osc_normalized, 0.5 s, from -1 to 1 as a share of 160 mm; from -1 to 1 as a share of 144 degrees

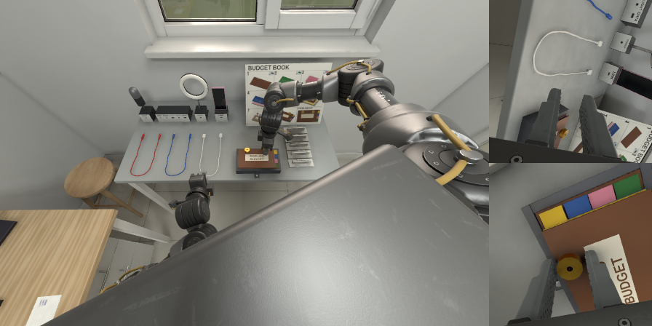R 478 -336 59, 0 0 -100, -81 59 0, 31. L 438 -24 130, 75 -31 -58, 55 -19 82, 21. Base. Camera 110 -31 728, 45 -23 -86, -46 -89 0

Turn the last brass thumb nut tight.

[0.003, -0.001, -0.002, 0.000, 0.000, 0.427, 0.43, 0.000, 0.000, 0.000, 0.000, 0.000, 0.000, 0.61, 0.000, 0.000, 0.000]
